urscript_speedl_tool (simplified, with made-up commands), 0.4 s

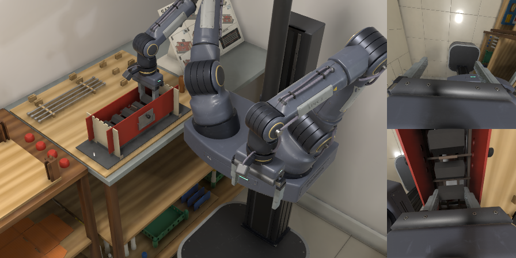R -143 1074 1436, 1 100 0, -77 1 64, 54. L 168 902 833, 0 100 0, -77 0 64, 110. Base. Camera 1178, 1 64 76, 100 -2 0

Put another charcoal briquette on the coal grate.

right: speedl(in_tool([-0.001, 0.001, 0.015, 0.00, 0.00, 0.00]), a=5)
right: rq_move(153)
left: speedl(in_tool([0.000, 0.000, 0.000, 0.00, 0.00, 0.00]), a=5)
left: rq_move(0)
set_base([0.000, 0.000, 0.000])
